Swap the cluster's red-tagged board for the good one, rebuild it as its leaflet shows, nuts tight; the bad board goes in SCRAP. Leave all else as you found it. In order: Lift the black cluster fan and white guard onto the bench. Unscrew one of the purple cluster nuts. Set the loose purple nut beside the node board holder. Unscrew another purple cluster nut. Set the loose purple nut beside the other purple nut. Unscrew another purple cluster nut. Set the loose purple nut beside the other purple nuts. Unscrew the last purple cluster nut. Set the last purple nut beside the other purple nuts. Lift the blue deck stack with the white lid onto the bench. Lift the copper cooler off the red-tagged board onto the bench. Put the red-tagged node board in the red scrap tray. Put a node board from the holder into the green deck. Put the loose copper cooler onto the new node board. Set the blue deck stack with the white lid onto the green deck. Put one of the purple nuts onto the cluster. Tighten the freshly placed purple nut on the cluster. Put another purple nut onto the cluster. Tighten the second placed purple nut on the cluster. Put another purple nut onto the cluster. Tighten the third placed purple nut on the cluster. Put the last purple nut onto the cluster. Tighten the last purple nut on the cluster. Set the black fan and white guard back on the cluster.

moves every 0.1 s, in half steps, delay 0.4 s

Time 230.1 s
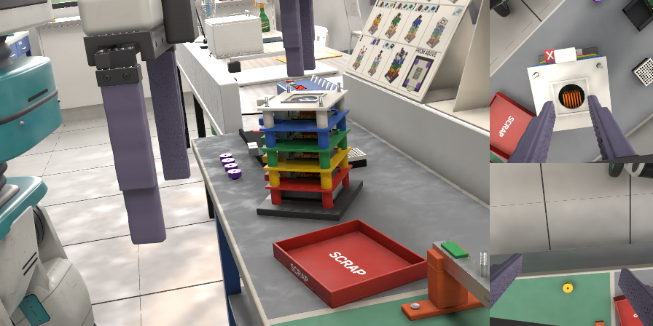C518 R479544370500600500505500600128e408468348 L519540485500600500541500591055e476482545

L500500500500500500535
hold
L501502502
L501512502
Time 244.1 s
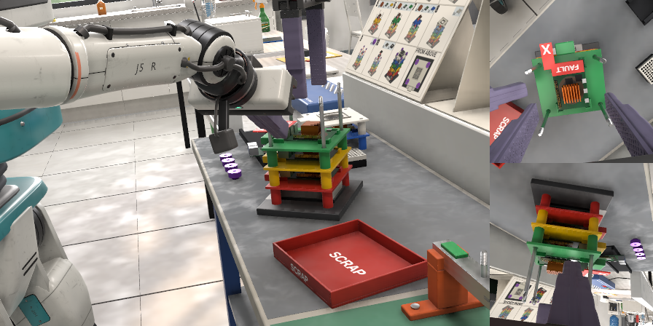C518 R509559471533557575409499541000e441510362 L522548484500600500541500591087e476486544

L500522500
R500500500 L500512500
hold
L500500500
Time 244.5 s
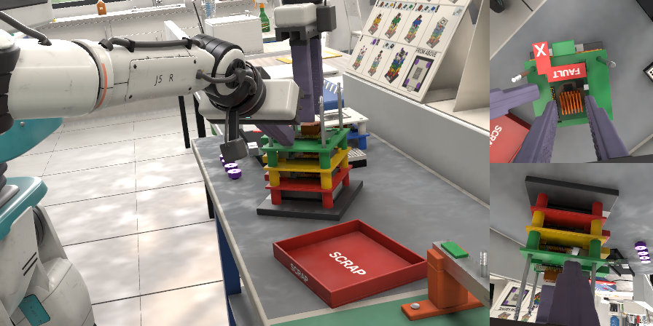C518 R512563476533557575409499541000e445513366 L522559484500600500541500591037e476492544

hold
L500500500500500500463
hold
hold
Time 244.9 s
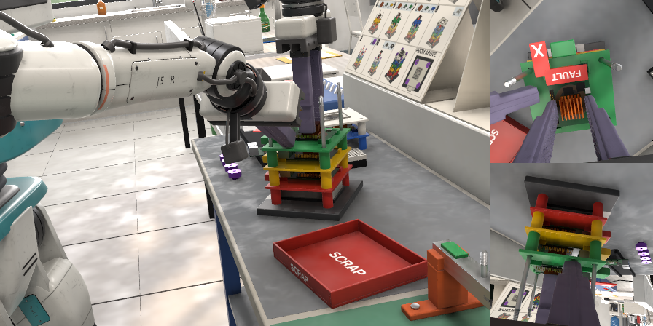C518 R512563476533557575409499541000e445513366 L522562484500600500541500591037e476494544

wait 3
L500498500
L500494500
L500490500e502488499
L500482500
L499474498
L500460500
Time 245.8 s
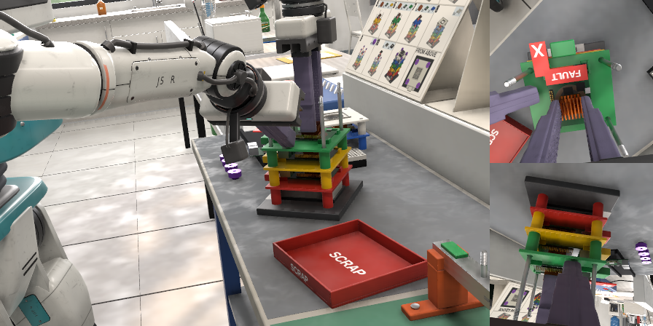C518 R512563476533557575409499541000e445513366 L522562484500600500541500591027e476494544

L500448500
L500438500
R499498498 L500438500
R494490489 L500446500
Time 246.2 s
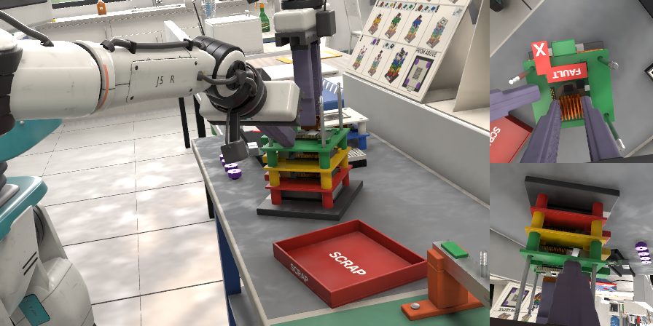C518 R512563476533557575409499541000e445513366 L522558484500600500541500591027e476491544

R492480479 L500460500
R488476471 L500478500
R486474468
R485474466
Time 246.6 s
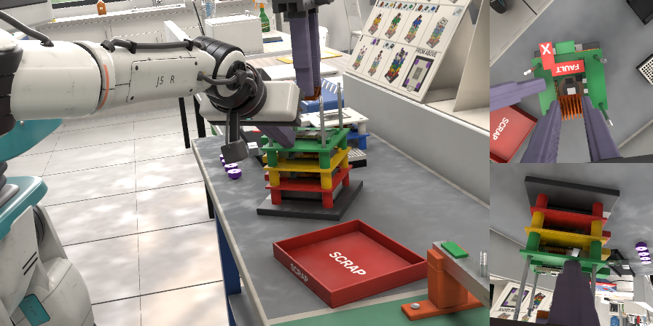C518 R512563476533557575409499541000e445513366 L522546484500600499541500591027e476486544

R484474465
R487478470
R489482476
L500500500
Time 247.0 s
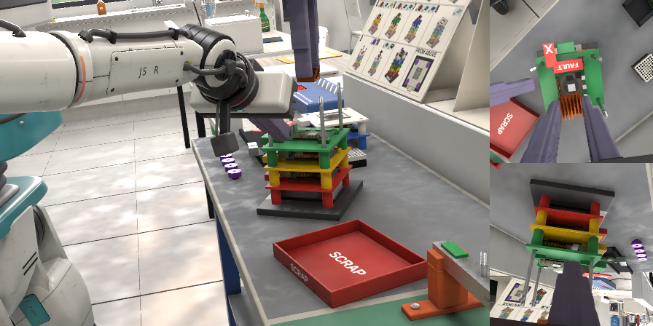C518 R509559470534557575409499541000e440510361 L522541484500600500541500591027e476483543

R498496497
R500500500
hold
R500498500498502501540 L500498503500502500500
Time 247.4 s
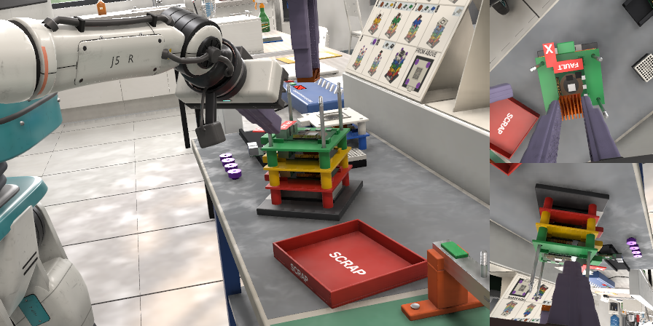C518 R506554463533557575409499541000e434508356 L522541484500600500541500591027e476483543

R500488497495508514540 L490492517500506500500e496492525
R501478494492516526540 L479484538500512500500e493484550
R501470494491524534540e527460512 L464486569500520500500
R500468497489528538539e533456518 L451492594501528502500
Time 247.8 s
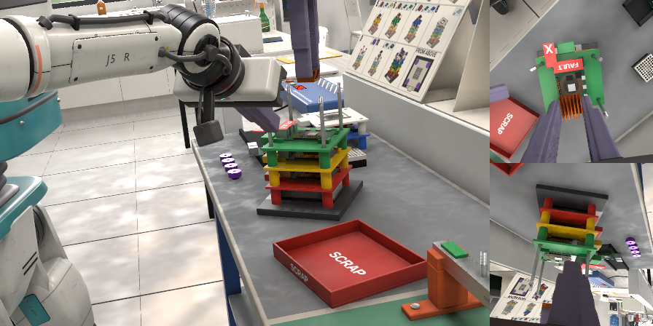C518 R506553463533557575409499541000e434508356 L522541484500600500541500591027e476483543

R502472503487530540500e544456529 L445502606500532503500
R505476506487534540500 L443516610500534503500
R507480512486536538500 L445536606501534502500
R508482517485536536500 L445552601501534502500
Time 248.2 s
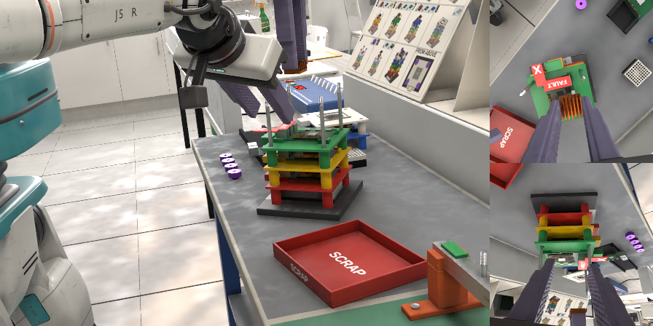C518 R506548462530568567417484554055e438502357 L516538495501600500552500585027e475481554

R510488523485536534500 L449566595502534503500
R513492528484538532500 L452572593501534502500e434530582
R516496531483540530500 L453574590501534502500e429524575
R515498534482540526500 L451572591501534502500
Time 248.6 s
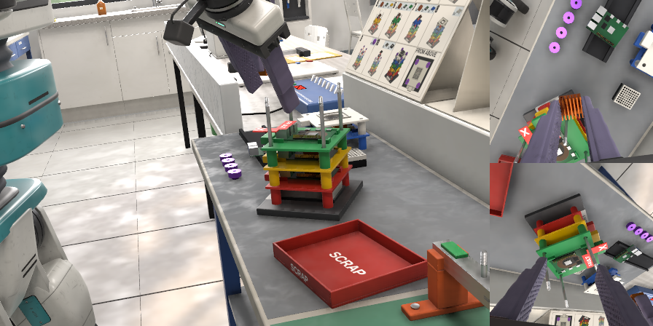C518 R507543464524581553441469574064e447493365 L504543518501600499572500570027e466485579

R515500536481542524500 L453574590500534500500
R516498538482542523500 L453572590500532500500
R516498538481542522500 L453572590500532500500
R518498537479544518500 L455572583500532500500
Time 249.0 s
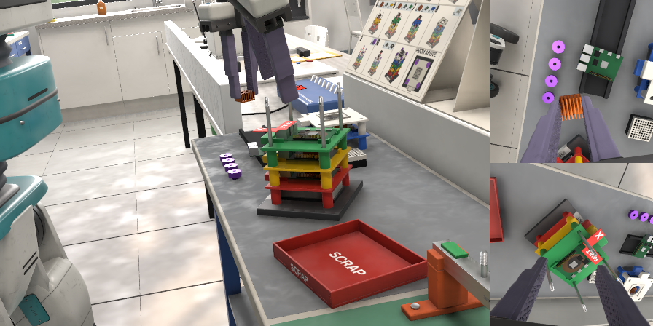C518 R510541470516592536473468591064e459485379 L494559539500600500587500549027e452492598

R518498537478544517500 L468576561500522500500
R516498535478542514500 L482578533501512502500
R514498529482536509500 L494562512
R511498522486526505500 L498540501
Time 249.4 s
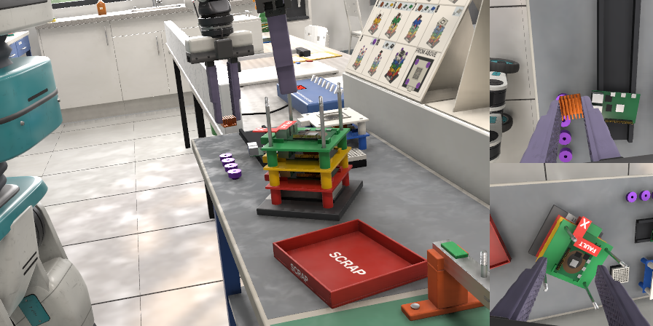C518 R514541478508598519509481598064e467480399 L484575559500600499597500526027e433497610

R506498511492514503500 L500518500500500497500
R502500503497504500500
hold
hold
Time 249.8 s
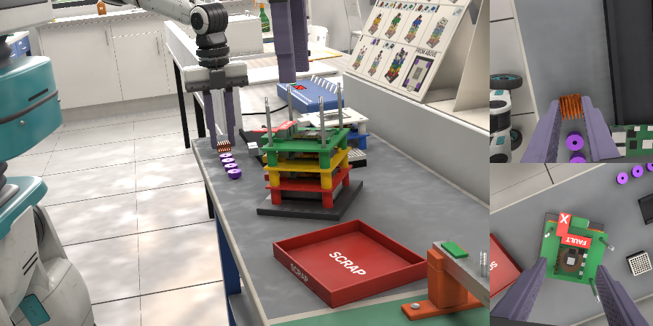C518 R517541485500600502538498592064e470477423 L480590565499600500598501517027e427500613

R500514500
R498530501
R498546501
R500552500
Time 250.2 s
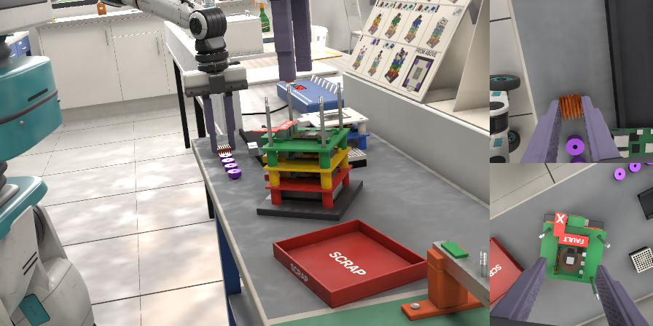C518 R517541486500600500542500591064e469477428 L480591565500600500598500517027e427500613

R500556500e503520498
R500556500
R500554500
R500552500
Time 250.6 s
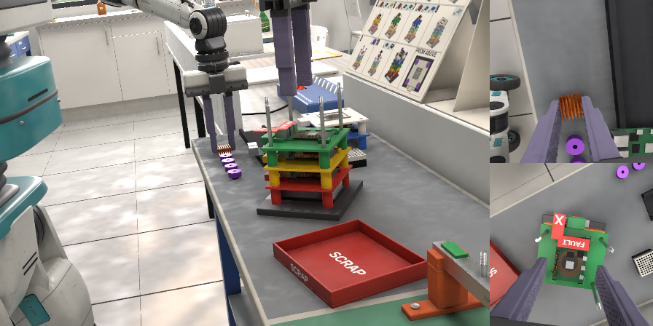C518 R517548486500600500542500591064e470480428 L480591565500600500598500517027e427500613

R500542500
R500528500
R500514500
R500504500
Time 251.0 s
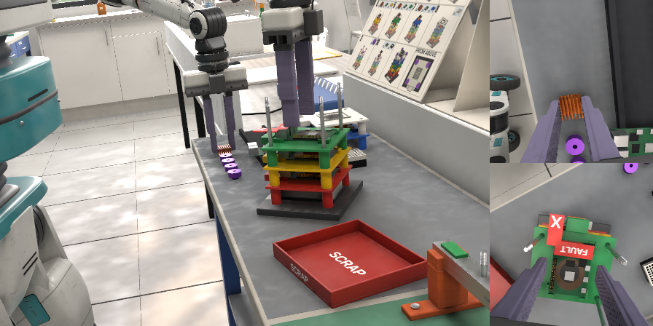C518 R517560486500600500541500591064e470486427 L480591565500600500598500517027e427500613

hold
hold
R500500500500500500460 L500500500500500500539
R500500500500500500460
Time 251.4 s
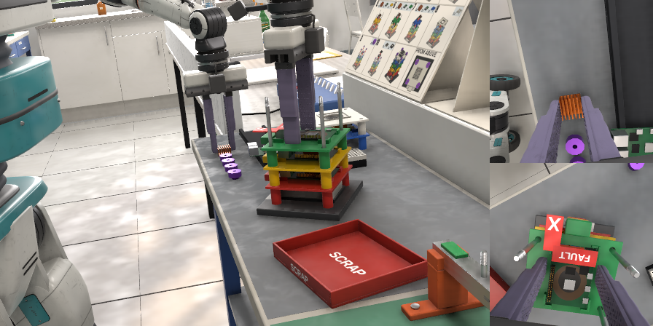C518 R517565486500600500541500591064e471489427 L480591565500600500598500517027e427500613

R500500500500500500460
R500500500500500500460
R500500500500500500490
R500500500500500500490
R500498500500500500490 L500496500
R500486500 L502474499500496500500
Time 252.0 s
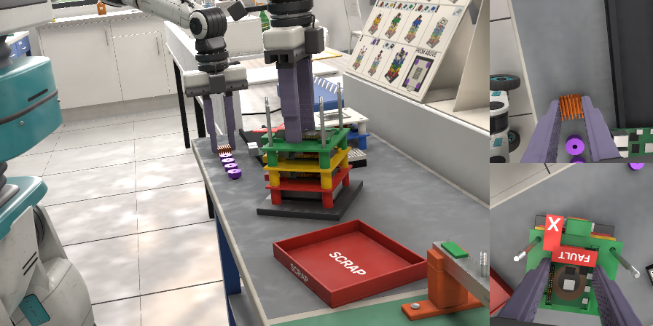C518 R517565486500600500541500591055e471489427 L480591565500600500598500517033e427500613

R500468500 L508452497500486500500
R500444500 L526446485500454500500e522484493
R500426500e496460501 L544452475500420500500
R502414499e493452500 L555466467501402502500
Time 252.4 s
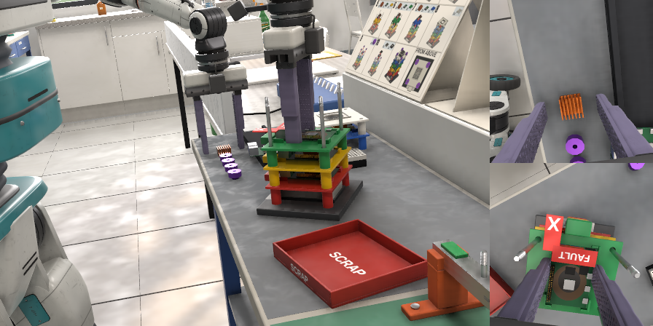C518 R517565486500600500541500591055e471489427 L480591565500600500598500517066e427500613

R502416489500504500500e495454496 L556480465498394501500
R506442448500516500500e498468457 L559488466500392500500
R511470404501528502500e499478418 L558488467500396500500
R516486378501534502500 L547490470500412500500
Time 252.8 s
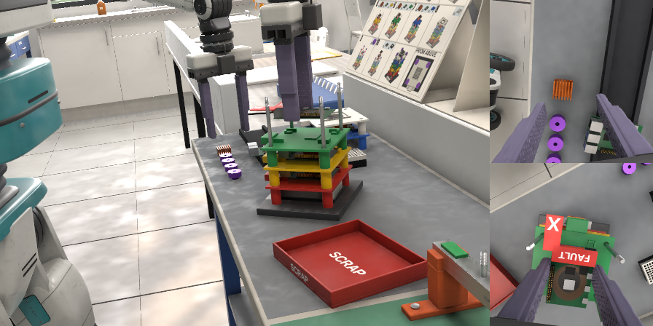C518 R517554486500600500541500591055e470484427 L486580562501600500587500549066e431497612

R518496374500536503500 L536492478500432500500
R516514381498538501500 L519496488499462498500
R515538386498542501500
R511570404500540500500e484524432
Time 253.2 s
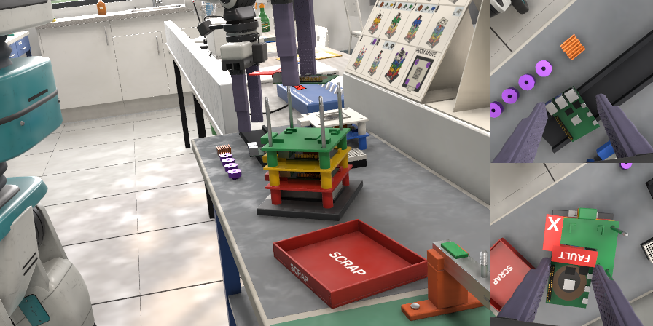C518 R518541475501600500551499586055e469476418 L498577555500600500526500597066e443498604

R510594423500538500500
R507604440498536501500
R507598450500532500500
R505576464499524498500
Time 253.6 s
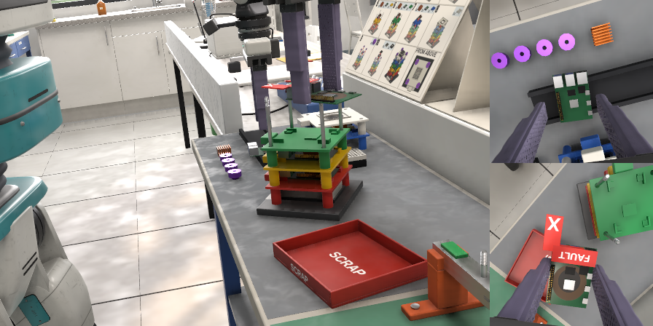C518 R522544449500600501574500567055e466478398 L503576551500600500494500600066e447498601

R504550475499516498500
R503524488499508498500
hold
hold
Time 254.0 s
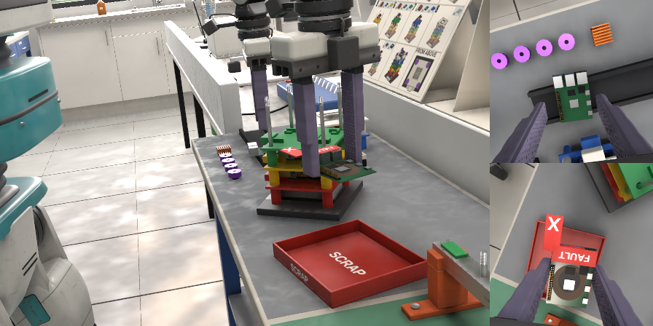C518 R523565434500600501589500545055e464487389 L503576551500600499494501600066e447498601

hold
R506504481
R512510463
R510526467
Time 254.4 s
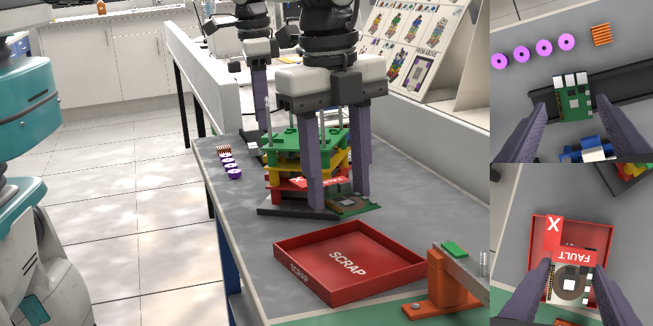C518 R524572431500600500593500538055e464491388 L503576551500600499494501600066e447498601

R505542484e501514502
R502548496500500500500
R500550500
R500550500
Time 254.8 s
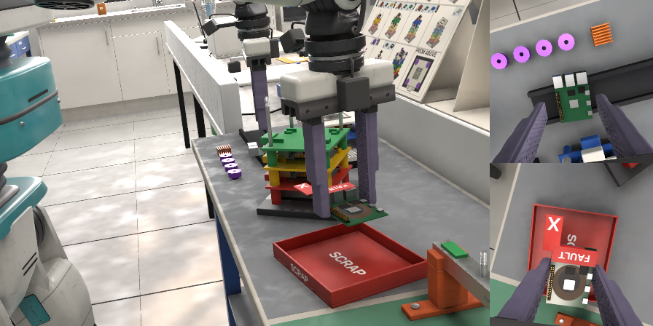C518 R525574426500600500593500538055e463491386 L503576551500600499494501600066e447498601

R500546500
R500536500
R500526500
R500512500
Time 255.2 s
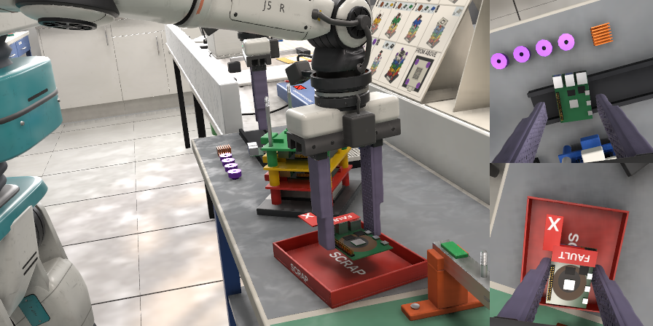C518 R526585425500600500593500538055e464496387 L503576551500600499494501600066e447498601

hold
hold
hold
L498512501
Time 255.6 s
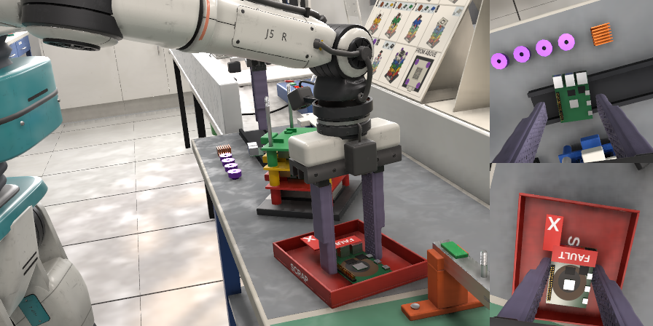C518 R526592425500600500593500538055e464501389 L503576551500600499494501600066e447498601

L497526502501498502500
L497538502
L500542500
L500542500
L500540500
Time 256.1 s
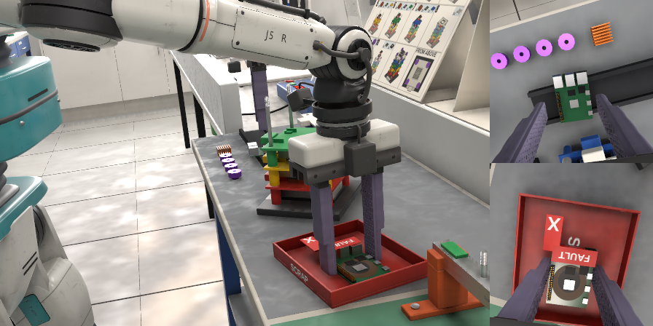C518 R526592425500600500593500538055e464501389 L503576551500600499494501600066e447498601

L500532500
L500520500
L500510500
hold
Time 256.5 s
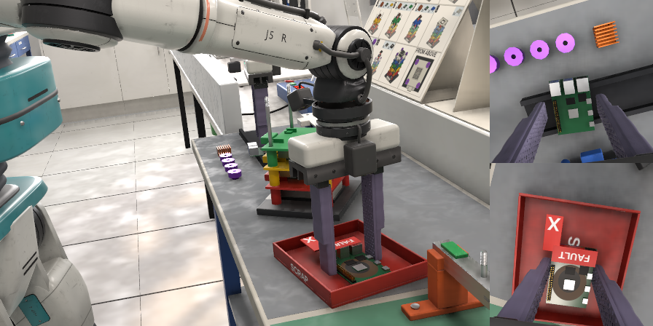C518 R526592425500600500593500538055e464501389 L503585552500600500493500600066e448502600

hold
R501500502500500500514 L498502501500500500460
R501500502500500500509 L498502501500500500460
R500500500 L500502500502500499460
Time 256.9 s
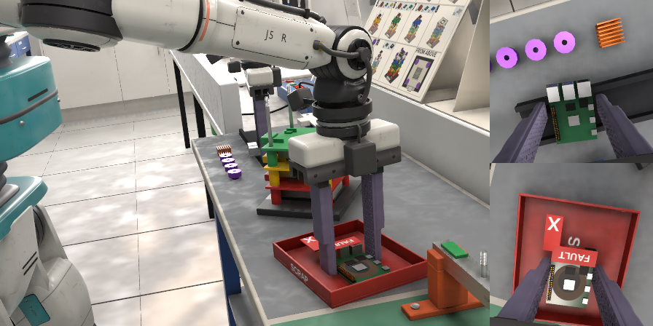C518 R526592425500600500593500538055e464501389 L503590552500600500494500600066e448504600

hold
L500502503503500500490
L498502501500500500490
L500502500500500500490
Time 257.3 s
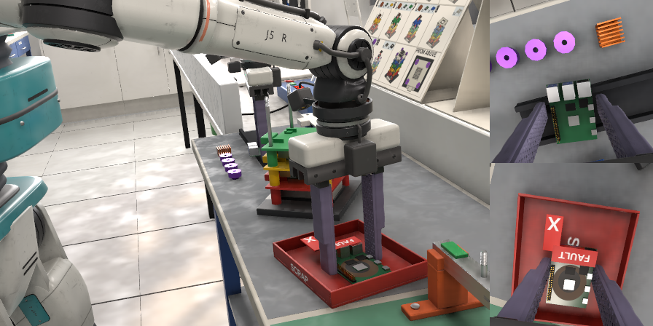C518 R526592425500600500593500538055e464501389 L503590551500600499494501600058e448504600

hold
R500496500 L500498500
R500474500 L500480500
R500448500 L502454496
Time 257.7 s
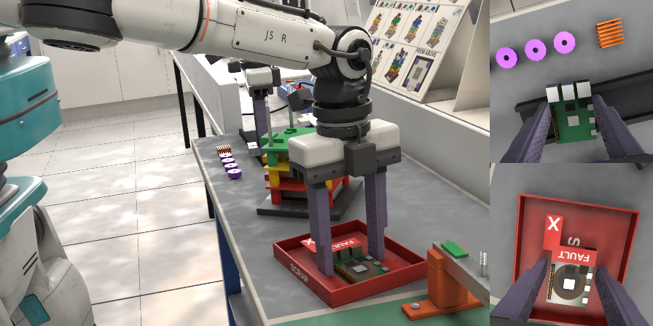C518 R526592425500600500593500538064e464501389 L502590552500600500493500600055e448504600

R502424496e499460488 L505426484500504500500
R504410489e496450485 L508410467500508500500
R508398477e490448483 L512406446501514502500
R511390464e491450484 L516408431501518502500
